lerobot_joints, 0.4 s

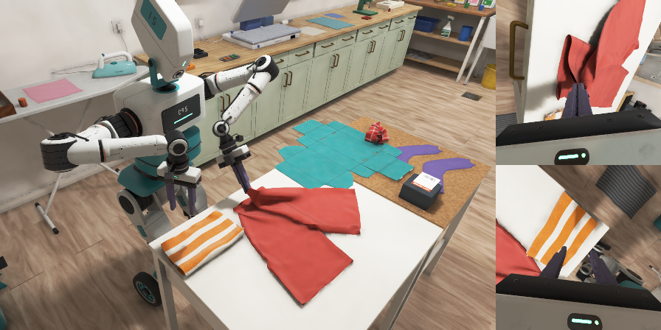R joints 128 58 -118 124 -71 84 131, 364 -248 295, 0 0 -100, -95 -32 0, 59. L joints 118 14 -124 129 54 -64 -128, 440 29 228, 61 -12 -79, 78 27 56, 2. Torso joints 322. Base. Camera 1011 -835 1099, -45 67 -59, 82 57 3
{"right_j1.pos": 128.3, "right_j2.pos": 58.1, "right_j3.pos": -118.4, "right_j4.pos": 123.5, "right_j5.pos": -71.1, "right_j6.pos": 84.1, "right_j7.pos": 130.8, "right_grip.pos": 46, "left_j1.pos": 118.3, "left_j2.pos": 13.6, "left_j3.pos": -124.1, "left_j4.pos": 128.9, "left_j5.pos": 54.1, "left_j6.pos": -63.6, "left_j7.pos": -128.5, "left_grip.pos": 2, "t1.pos": 321.7, "forward.pos": 0.0, "left.pos": 0.0, "turn_left.pos": 0.0}

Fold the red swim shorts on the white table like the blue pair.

{"right_j1.pos": 128.7, "right_j2.pos": 57.9, "right_j3.pos": -118.8, "right_j4.pos": 123.5, "right_j5.pos": -70.9, "right_j6.pos": 83.9, "right_j7.pos": 143.3, "right_grip.pos": 46, "left_j1.pos": 118.7, "left_j2.pos": 9.3, "left_j3.pos": -126.1, "left_j4.pos": 126.3, "left_j5.pos": 55.5, "left_j6.pos": -60.5, "left_j7.pos": -138.7, "left_grip.pos": 2, "t1.pos": 321.7, "forward.pos": 0.0, "left.pos": 0.0, "turn_left.pos": 0.0}
